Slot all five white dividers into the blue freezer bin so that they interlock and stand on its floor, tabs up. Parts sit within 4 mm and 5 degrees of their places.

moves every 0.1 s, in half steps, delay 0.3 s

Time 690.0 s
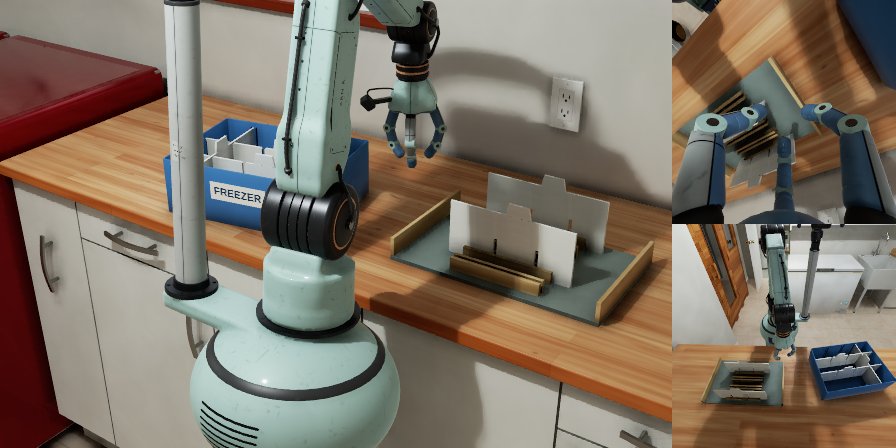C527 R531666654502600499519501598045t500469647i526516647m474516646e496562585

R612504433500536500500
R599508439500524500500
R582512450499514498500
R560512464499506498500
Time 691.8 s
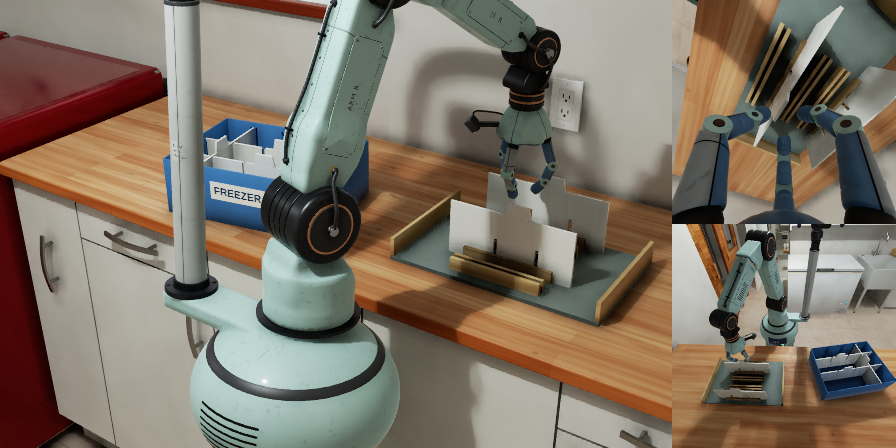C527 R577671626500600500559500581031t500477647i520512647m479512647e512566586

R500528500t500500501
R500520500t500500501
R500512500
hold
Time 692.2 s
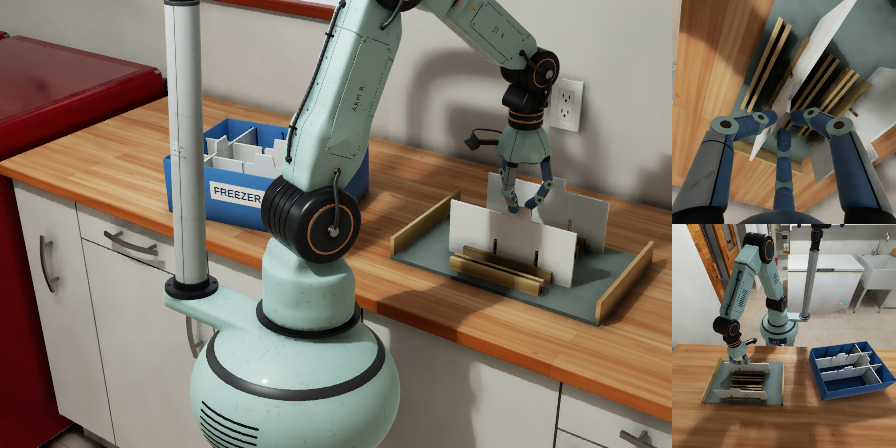C527 R577679626500600501560499580019t500482646i515509646m485509646e516568588

hold
hold
Rt500505500i495498500m504497500
hold
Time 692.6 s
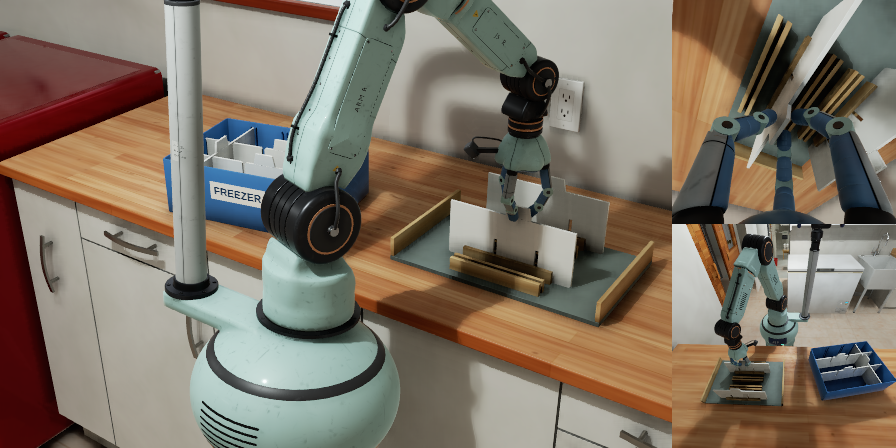C527 R578682626500600501560499580020t500482647i516509647m484509647e517568589

Rt500505500i495497500m504497500
Rt500505500i495497500m505497500
Rt500505500i495497500
Rt500501500i495497500m505497500
Ri500499499m505497499
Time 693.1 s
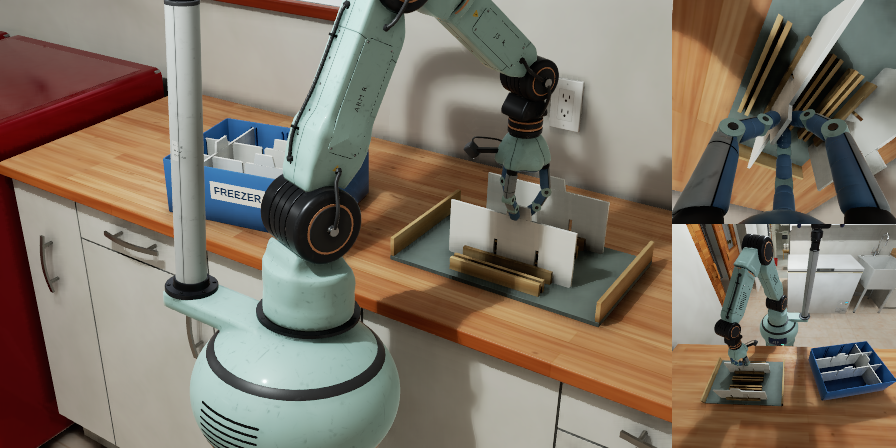C527 R578682626500600501560499580011t500487647i511507647m488507647e517568589

Rm506496499
Rt500505498i495496498m504497498
Rt500512495i487492493m511493493
Rt500517491i480488488m517489487
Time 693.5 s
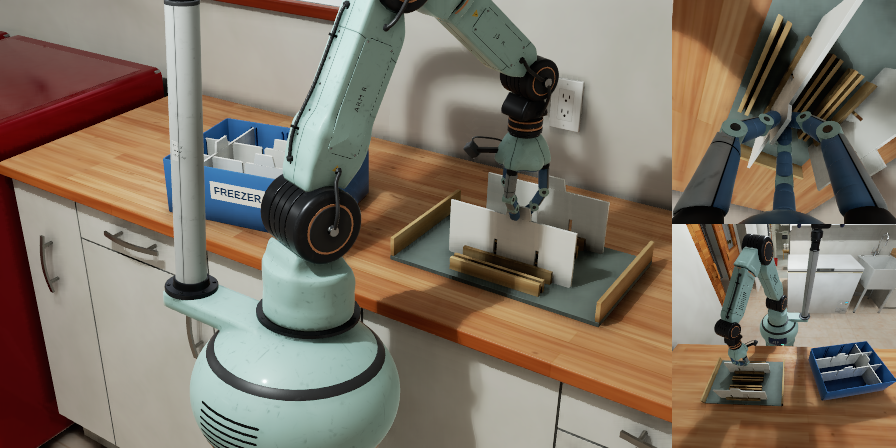C527 R578682626500600501560499580006t500487648i508506647m492505647e517568589

Rt500519489i480487485m519487484
Rt500518490m519487485
hold
Rm518488486
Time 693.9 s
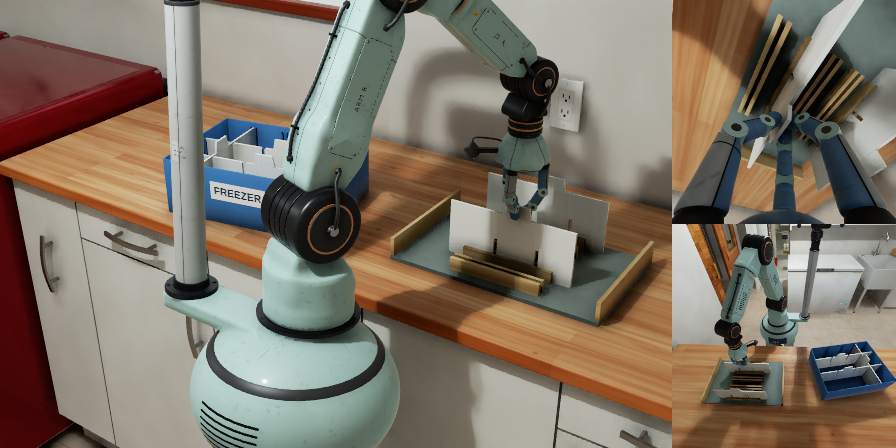C527 R578682626500600501560499580001t500489647i506505646m494505646e517568589

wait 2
R500486500
R500470500
R499450498
R501432497
R502410499
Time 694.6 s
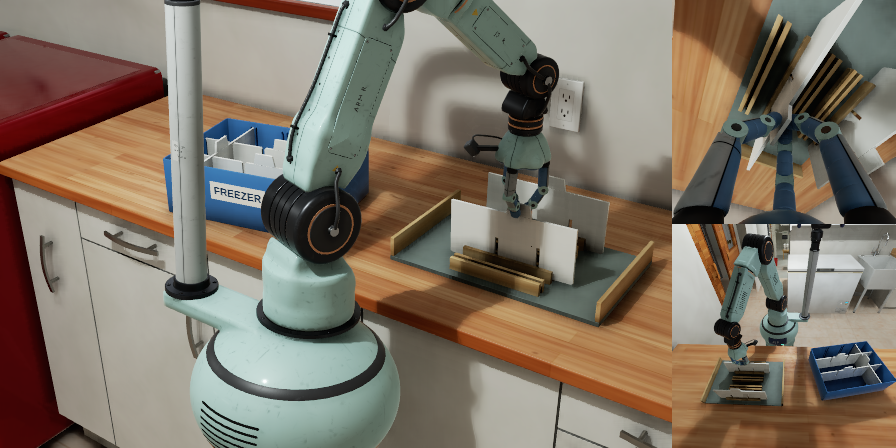C527 R578680626500600501560499580001t500489647i505504646m494505646e517568589

R500396500
R500396500
R500406500i481487486
R502430499
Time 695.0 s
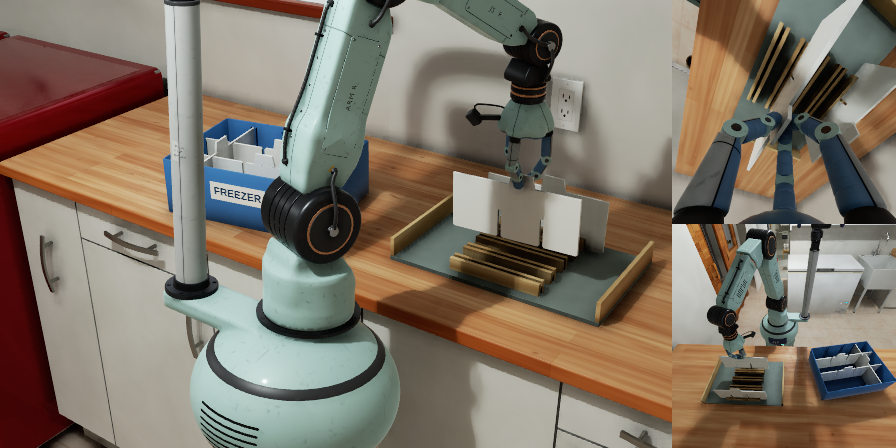C527 R578664625500600501560499580001t500489647i505504646m494505646e510565585

R502456499
R500480500
hold
hold
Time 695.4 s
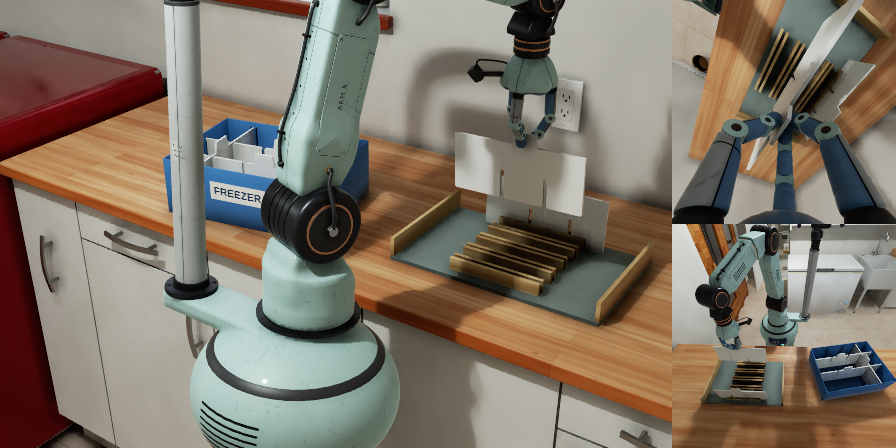C527 R578646625500600501560499580001t500489647i505504646m494504646e505563581

hold
R490500507
R477500517
R457500529500504500500
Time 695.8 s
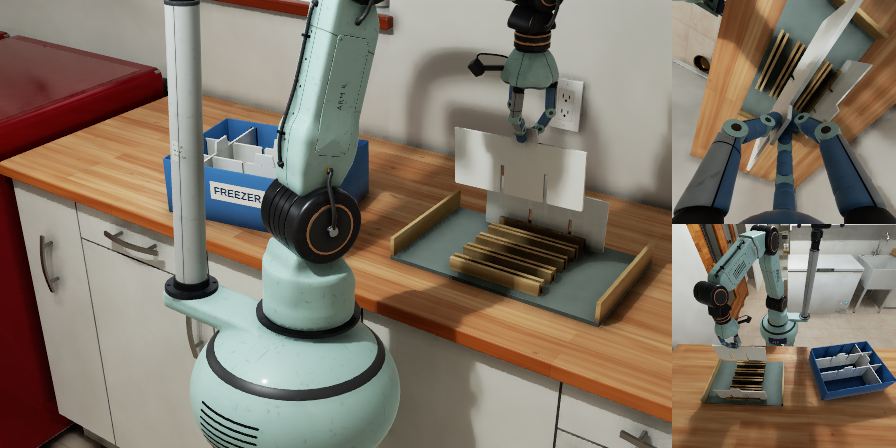C527 R577645625500600501560499580001t500489647i505504646m494504646e504563581

R434500541500508500500
R415498553500516500500
R402498563498526501500
R397500567498534501500
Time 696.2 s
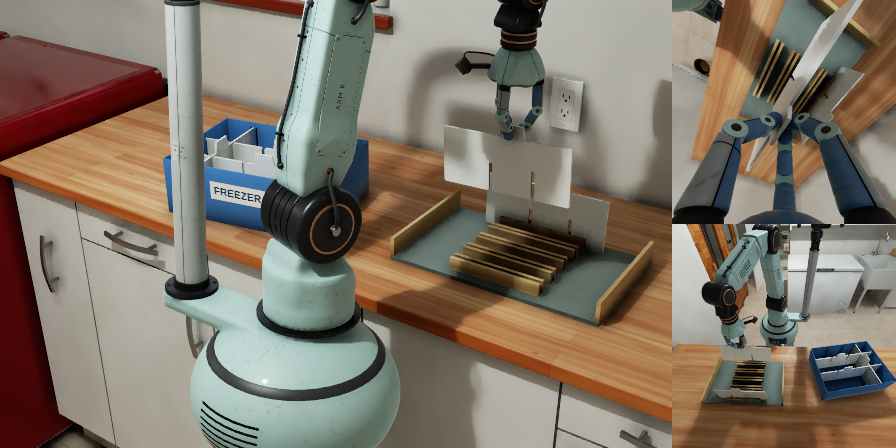C527 R572645629500600501561499579001t500489647i505504646m494504646e502563581

R394500569500540500500
R394498569500542500500
R394498569501542502500
R394500569499540503500
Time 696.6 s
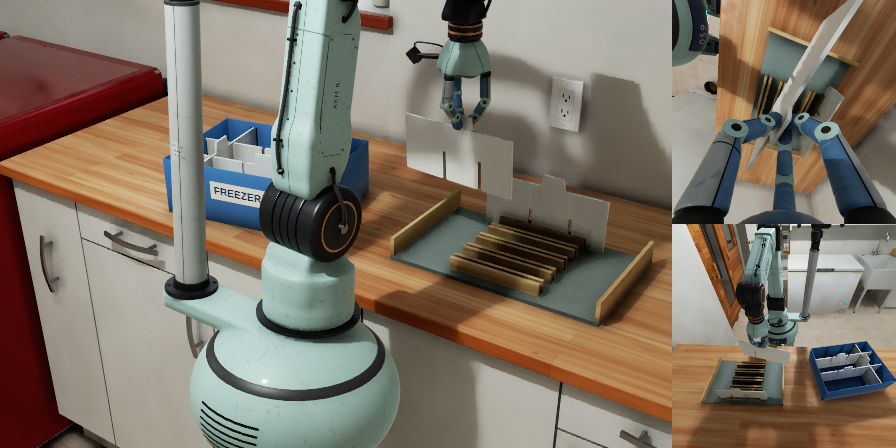C527 R549645644501600499576500565001t500489647i505504646m494504646e496561579

R396500568499540503500
R397500570501542502500
R395500571501542502500
R392500570499542503500
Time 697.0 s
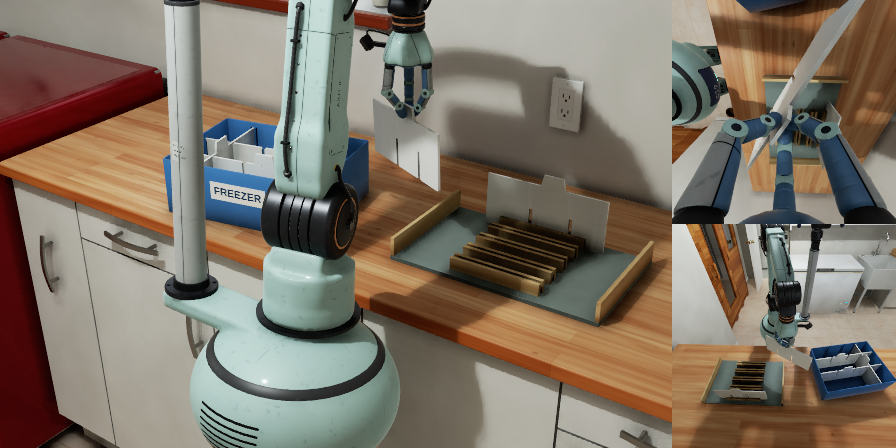C527 R529645656500600498591500542001t500489647i505504646m494504646e494561580

R394500569499542503500
R395500571501542502500
R395500571501540502500
R393500572502542504500
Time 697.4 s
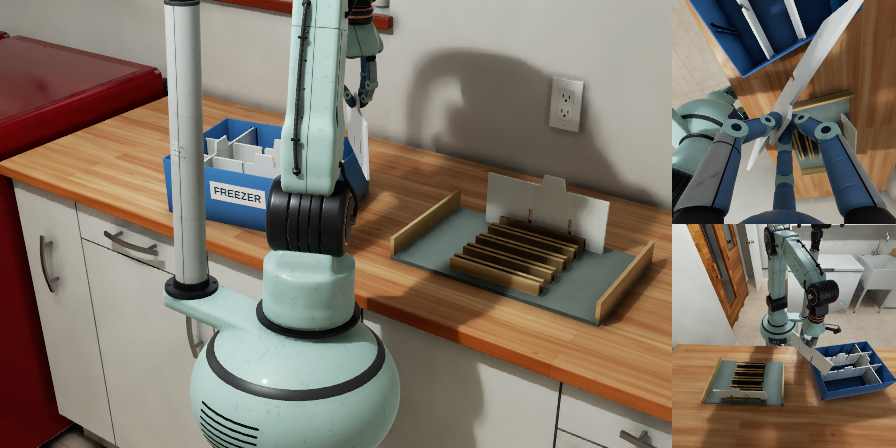C527 R506645671499600497599501512001t500489647i505504646m494504646e493563589

R395500571502542504500
R395500571501538502500
R394502569501534502500
R405506561502524504500
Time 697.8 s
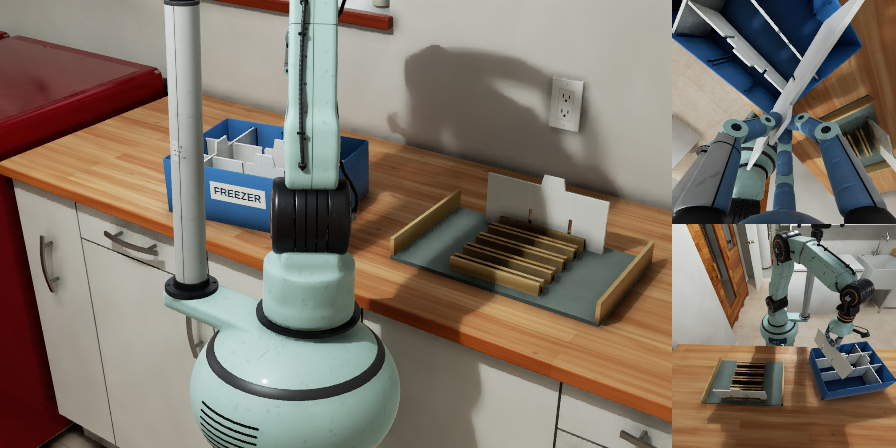C527 R480645688497600497598502478001t500489647i505504646m494504646e489567602

R420510553502514504500
R442512540501506502500
R464510526
R481506515
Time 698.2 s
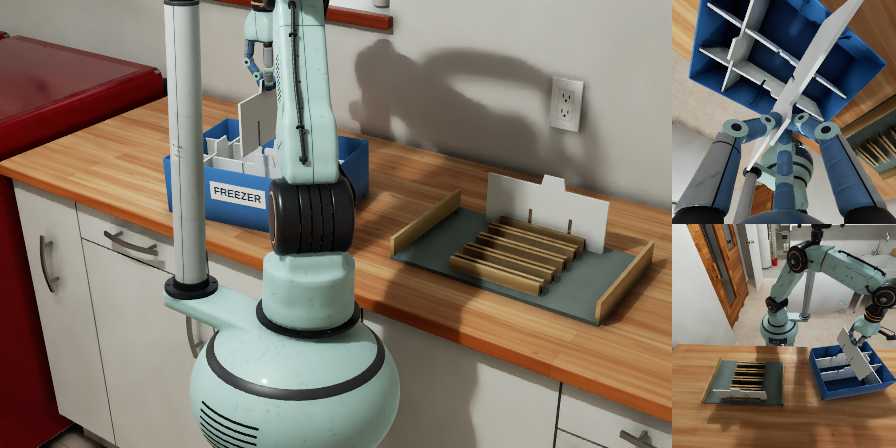C527 R459645701496600497591503458001t500489647i505504646m494504646e481575617

R490504507
hold
hold
hold
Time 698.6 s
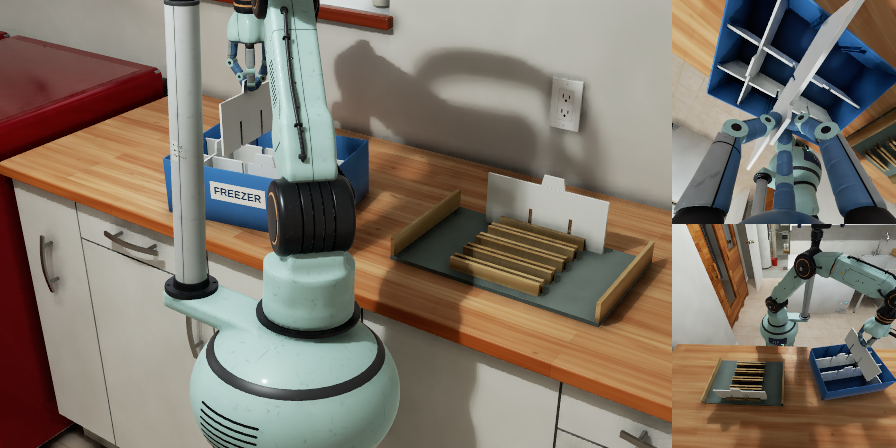C527 R451647706495600497590503456001t500489647i505504646m494504646e476580624

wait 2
R500502500
R503506501
R504510503499500503500
R504510503
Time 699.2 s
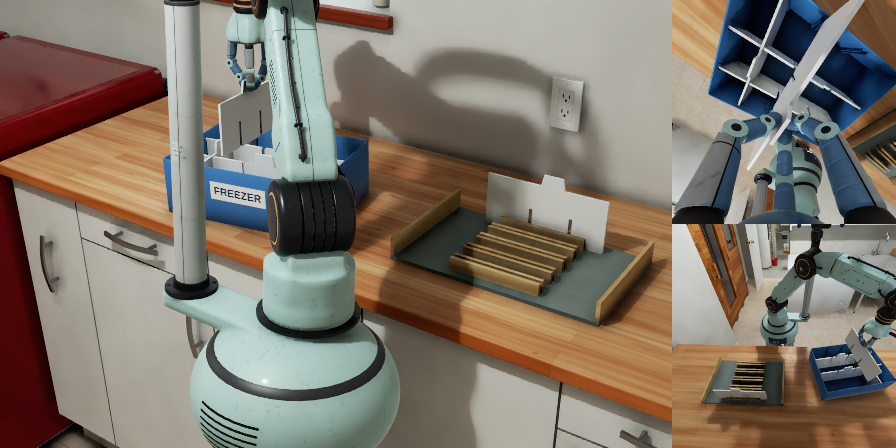C527 R451648706495600498590503456001t500489647i505504646m494504646e476580624

R503514501
R503518501
R503518505
R504516507
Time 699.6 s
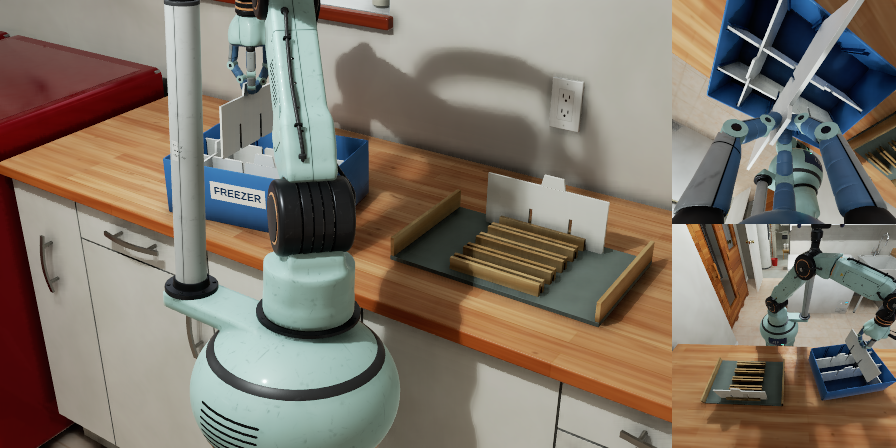C527 R451649707494600497590504456001t500489647i505504646m494504646e476581624

R505512509
R505510509
R503512505
R501514502
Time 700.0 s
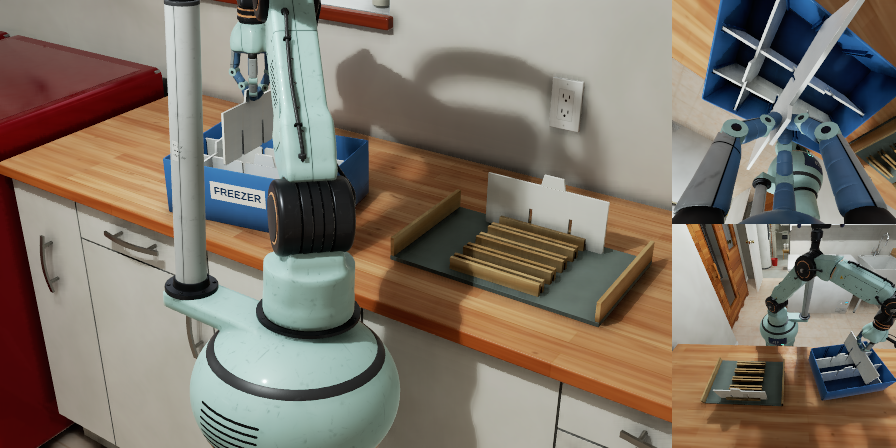C527 R452653708494600497590504456001t500489647i505504646m494504646e477582626

R498520496502498499500
R496528493504498498500
R494536489505500497500
R494542489507500496500
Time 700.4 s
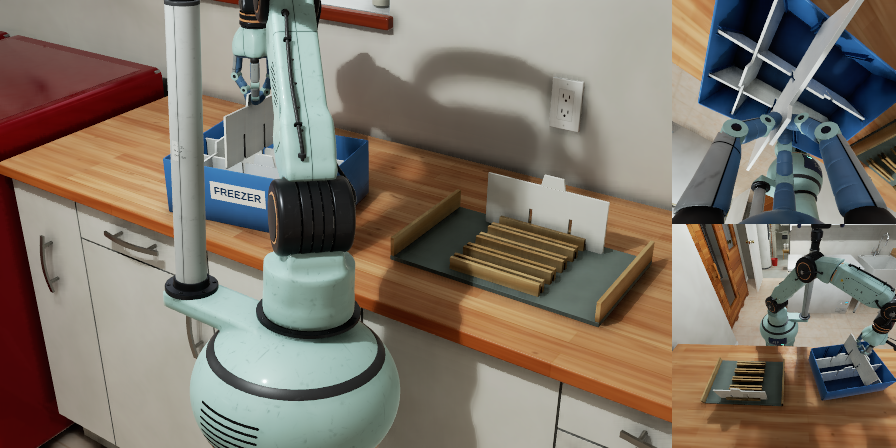C527 R453656709494600497590504456001t500489647i505504646m494504646e477583627

R494544492508500498500
R497544495506500499500
R499542498504500498500
R499544498
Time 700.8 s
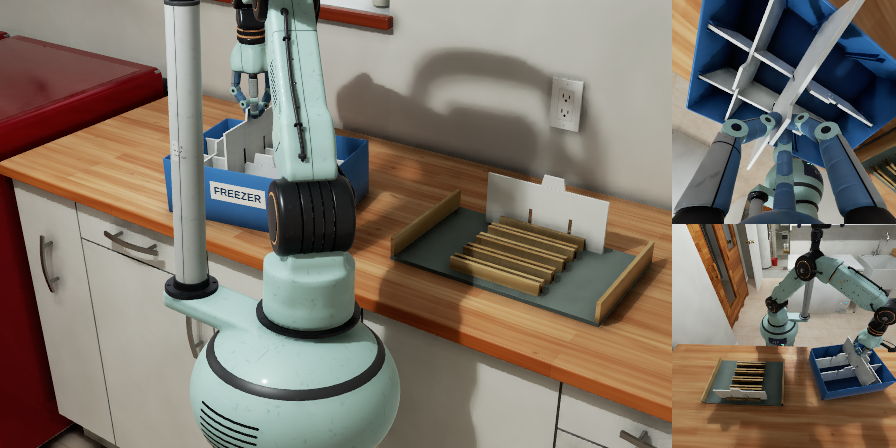C527 R452664707496600501590504457001t500489647i505504646m494504646e476581625

R499550498
R500550500
R500542500
R498528501
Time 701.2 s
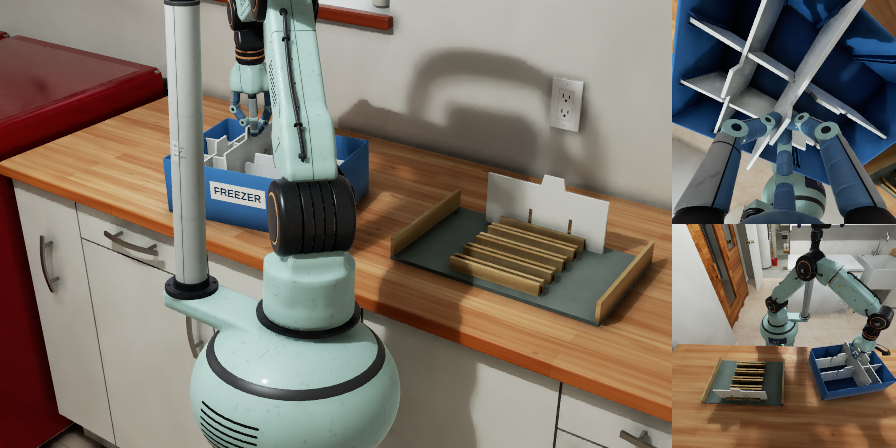C527 R451674707497600503590504457001t500489647i505504646m494504646e475582626

R498516501
R498510501
R498506501
hold
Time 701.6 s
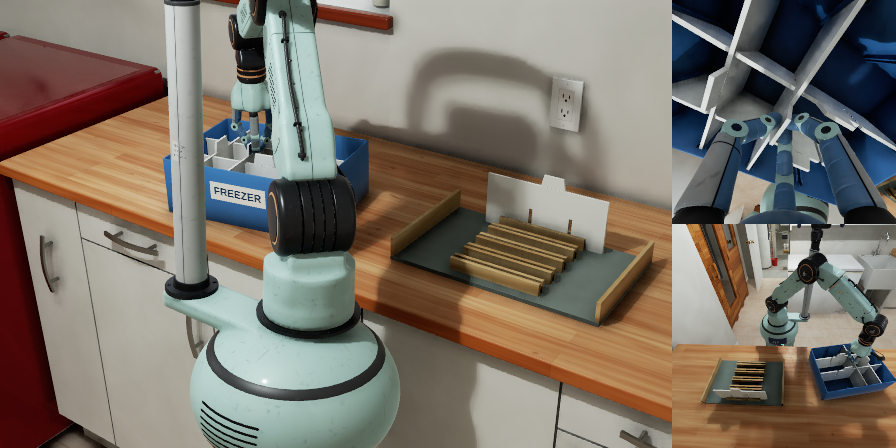C527 R451682707497600503590504457001t500489647i505505646m494505646e475584628

hold
Rt500509496i490493494m510494494
R498502501t500499500i499500500m501500500
R498500501t500498500i502501500m498501500
R498498501t500496500i504502500m497502500
R498488501t500490499i510504499m491504499
R500472500t500480499i522510499m479510499
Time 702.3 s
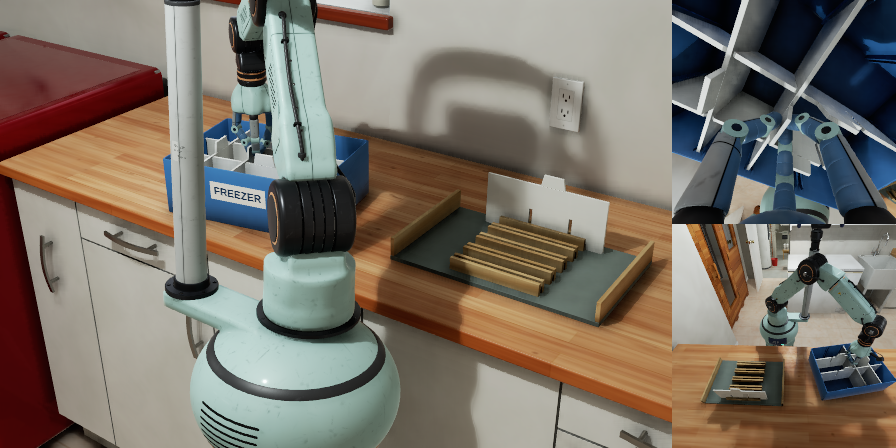C527 R451684707497600504590504457002t500489647i506505647m494506647e475584629

R500444500t500484500i523510499m477510499
R507424496500498500500t500491500i515507500m486507500
R545428483500492500500i504502500m496502500
R588446470498484501500i499499501m501499501
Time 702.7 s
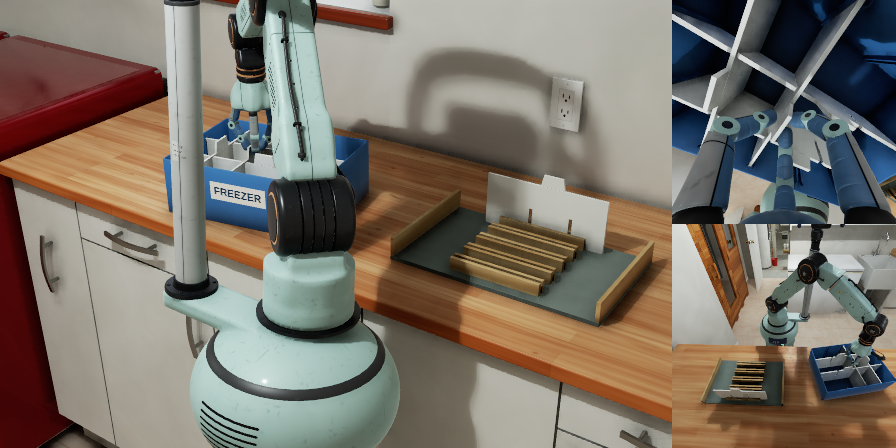C527 R451681707497600504590504457021t500479647i514510646m486510646e475584628

R615470460497474499500i498499501
R624490458497466499500
R624500456497464499500
R624500456496462497500
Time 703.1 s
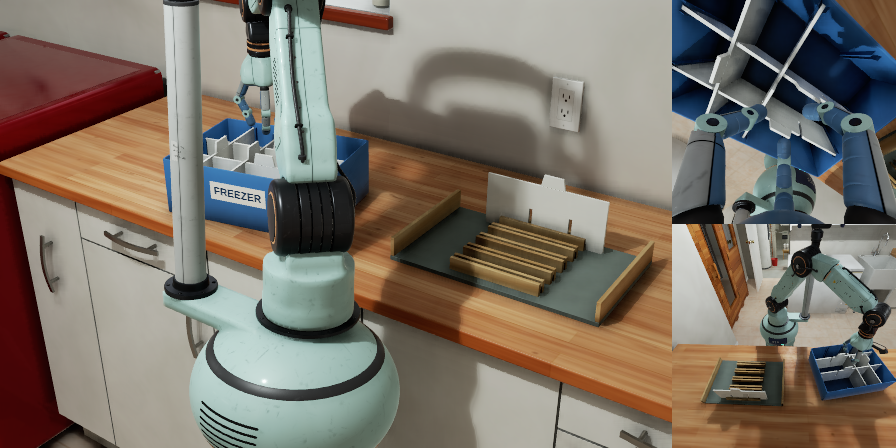C527 R460667704496600504593505463047t500469647i528516646m473516646e480577620

R626500457498462496500
R626500457499462498500
R624500458499462498500
R626502457498460496500
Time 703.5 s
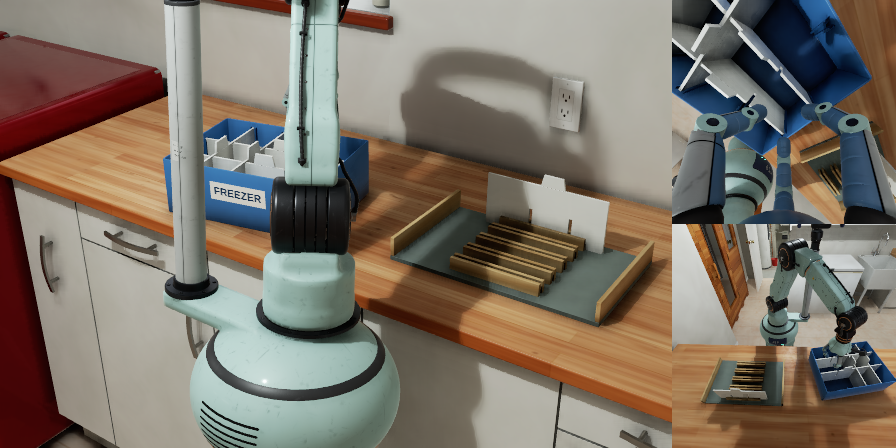C527 R487665694496600502599504488046t500469647i527515647m473515647e490572612

R624502458498462496500
R626500457498462496500
R624500458498462496500
R624500458499462498500
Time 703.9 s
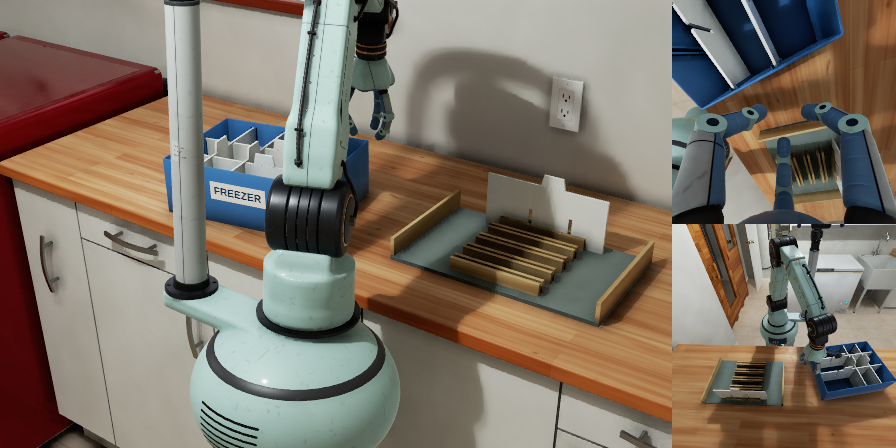C527 R512665686497600501599503513046t500469647i527515647m473515647e498570606

R626502457499460498500
R626502457498460496500
R624502458498462496500
R627500458499462498500
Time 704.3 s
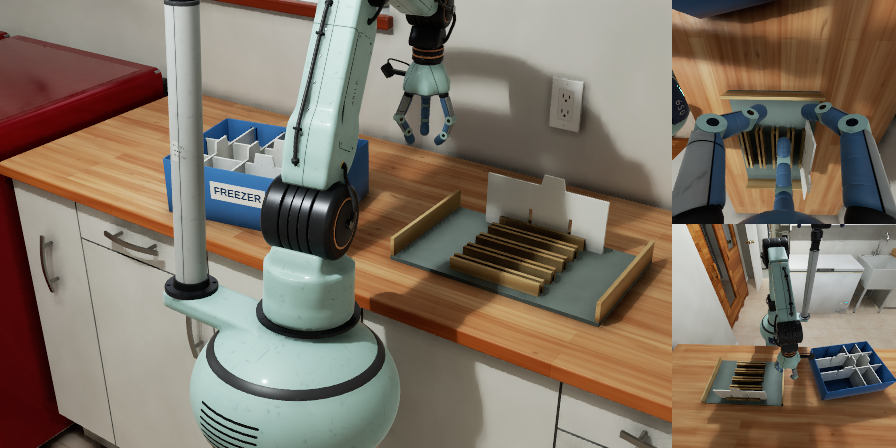C527 R542665676498600500590502544046t500469647i527515647m473515647e506570603

R625502459499466498500
R623504458501470497500
R609510463501478497500
R590512469499488498500
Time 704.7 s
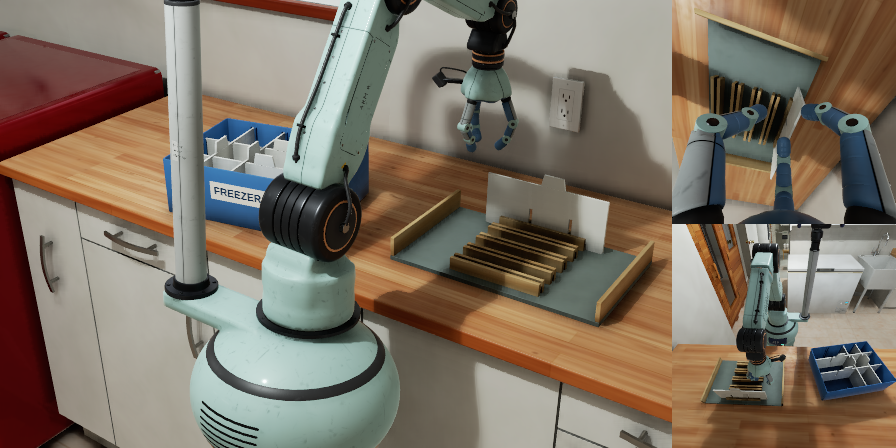C527 R566666667499600500575501566046t500469647i527515647m473515647e517574604

R566512479499494498500
R543510487
R523506492
R512504496
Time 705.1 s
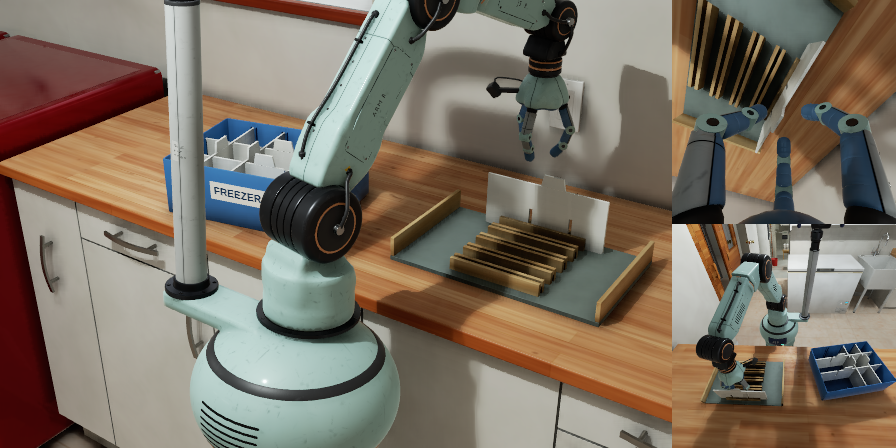C527 R593667658499600500561500580046t500469647i527515647m473515647e529580605

hold
hold
hold
hold
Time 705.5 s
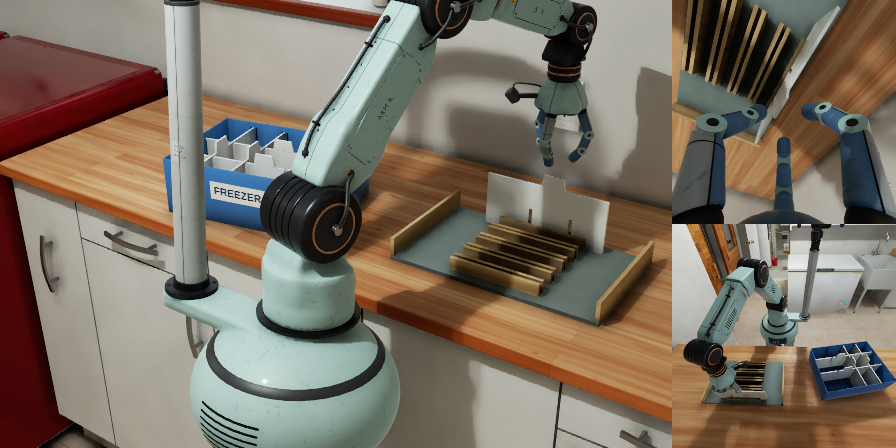C527 R599668656500600500560500580046t500469647i527515647m473515647e533583605

hold
R500508500t500512500i489494500m511494500
R497520499
R497532499502500499500t500504500i497498499m503499499
R497540499t500506498i492495497m508495497
R499540498t500501500i499499500m501499500
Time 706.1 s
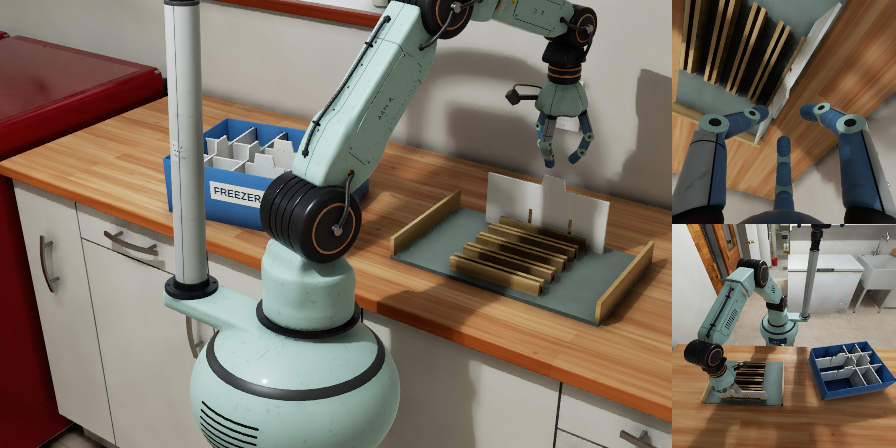C527 R600670656500600500560500580036t500475647i523513647m477513647e533583605

R500536500t500508498i490495497m510494497
R500528500t500511495i486492493m514492493
R498522501t500515493i481489489m519489489
R500512500t500496502i505502503m495503503
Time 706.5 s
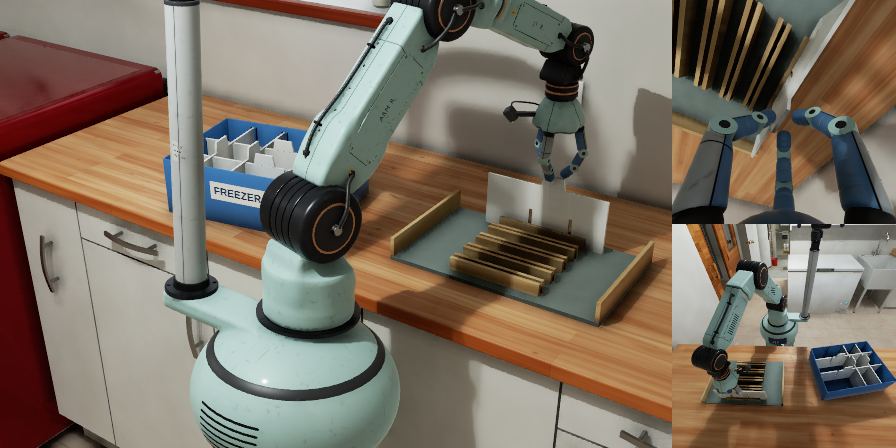C527 R599678656500600501560499580022t500481646i516509646m484509646e534584606

Rt500493504i511505506m489505506
R500504500t500492504i513506506m487506506
Rt500496502i506503503m494503503
Rt500499500i501501500m499501500
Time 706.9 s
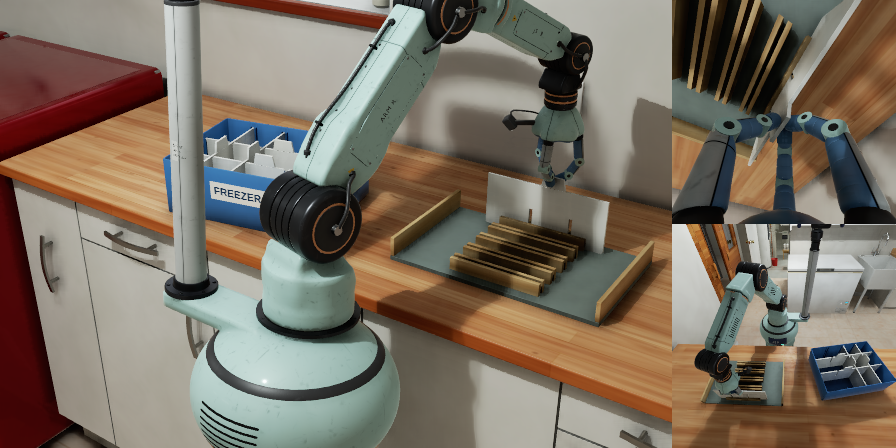C527 R599682656500600501560499580007t500486644i508506643m492506643e535585607

Rt500501499m502499499
Rt500503499i497499499m503499499
Rt500505500i495497500m505497500
hold
